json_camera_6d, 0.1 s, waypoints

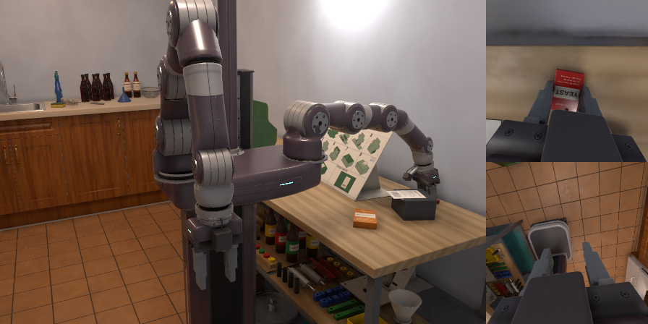R -53 222 809, 0 96 29, -90 13 -42, 50. L 709 140 1598, 26 90 34, 27 27 -92, 44. Base. Camera 602, -1 -96 -28
{"right": {"position": [-0.053, 0.222, 0.809], "rotation": [0.434, 0.258, -0.863, -0.901, 0.126, -0.416], "gripper": 0.050}, "left": {"position": [0.709, 0.140, 1.598], "rotation": [0.927, -0.333, 0.174, 0.270, 0.269, -0.925], "gripper": 0.044}, "base": [0.000, 0.000, 0.000]}

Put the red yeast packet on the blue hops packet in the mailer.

{"right": {"position": [-0.053, 0.223, 0.809], "rotation": [0.434, 0.254, -0.864, -0.901, 0.121, -0.417], "gripper": 0.050}, "left": {"position": [0.710, 0.140, 1.599], "rotation": [0.928, -0.329, 0.175, 0.270, 0.268, -0.925], "gripper": 0.040}, "base": [0.000, 0.000, 0.000]}
